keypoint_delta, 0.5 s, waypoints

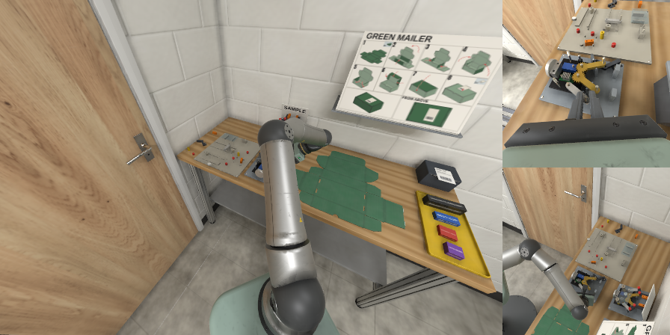R 152 569 644, -72 69 12, 16 0 99, 12. Base. Head -21 44. Camera 627, 0 69 72, 100 0 0

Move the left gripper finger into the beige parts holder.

R483443511518521476510507520 B500500500 E501500
